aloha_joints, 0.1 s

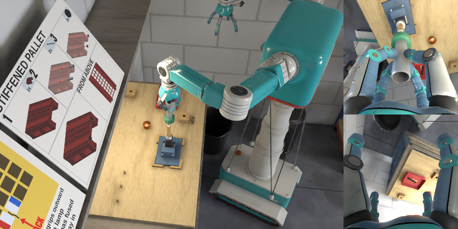R joints 94 34 -62 100 100 -101 -3, 391 -48 360, 0 0 -100, 0 100 0, 126, tips 0 -73 123, 72 0 123, 0 72 123, -72 0 123. L joints 61 103 -60 105 -75 85 68, 371 517 312, 0 0 -100, 64 77 0, 18, tips 0 16 122, 15 0 123, 0 -16 123, -16 0 122. Torso joints 530. Base. Camera -129 1389 1388, 33 -58 -74, -87 -49 0
[1.057, 1.806, -1.039, 1.833, -1.317, 1.492, 1.190, 0.14, 0.000, 0.016, 0.122, 0.015, 0.000, 0.123, 0.000, -0.016, 0.123, -0.016, 0.000, 0.122, 1.633, 0.589, -1.082, 1.749, 1.745, -1.756, -0.050, 1.00, 0.000, -0.073, 0.123, 0.072, 0.000, 0.123, 0.000, 0.072, 0.123, -0.072, 0.000, 0.123, 0.530, 0.000, 0.000, 0.000]

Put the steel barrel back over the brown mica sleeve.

[1.028, 1.816, -1.053, 1.819, -1.312, 1.455, 1.156, 0.03, 0.000, -0.005, 0.109, -0.014, 0.000, 0.101, 0.000, 0.015, 0.100, 0.012, 0.000, 0.102, 1.632, 0.589, -1.082, 1.749, 1.745, -1.756, -0.051, 1.00, 0.000, -0.073, 0.123, 0.072, 0.000, 0.123, 0.000, 0.072, 0.123, -0.072, 0.000, 0.123, 0.530, 0.000, 0.000, 0.000]
